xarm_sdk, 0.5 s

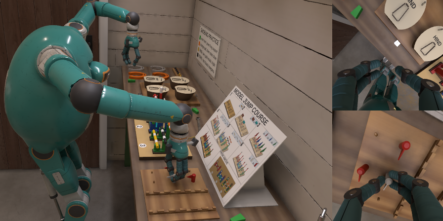R 425 -474 34, 0 -1 -100, 44 -90 1, 5, tips 0 -12 146, 12 10 147, -12 10 147. L 316 332 189, 1 0 -100, 70 -72 1, 28, tips 0 23 145, 12 -22 146, -12 -22 147. Base. Camera 203 -1318 685, 18 89 -42, 98 -16 9
right.set_servo_cartesian([425.3, -474.0, 34.0, 179.6, -0.1, 25.9])
right.set_gripper_position(35)
right.move_thumb(0.0, -12.4, 146.2)
right.move_index(11.5, 10.0, 147.2)
right.move_middle(-11.5, 9.8, 147.2)
left.set_servo_cartesian([316.3, 332.4, 189.1, 179.6, -0.4, 44.3])
left.set_gripper_position(188)
left.move_thumb(0.0, 23.3, 145.2)
left.move_index(11.5, -21.8, 146.4)
left.move_middle(-11.5, -21.6, 146.6)
base.move(0.0, 0.0, 0.0)

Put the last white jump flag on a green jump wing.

right.set_servo_cartesian([423.9, -468.3, 55.7, 179.7, 0.0, 29.4])
right.set_gripper_position(0)
right.move_thumb(0.0, -4.8, 142.8)
right.move_index(11.5, 6.0, 144.2)
right.move_middle(-11.5, 3.5, 145.1)
left.set_servo_cartesian([316.4, 332.2, 188.8, 179.6, -0.4, 44.3])
left.set_gripper_position(189)
left.move_thumb(0.0, 24.1, 145.2)
left.move_index(11.5, -21.9, 146.4)
left.move_middle(-11.5, -21.7, 146.5)
base.move(0.1, 0.0, 0.0)
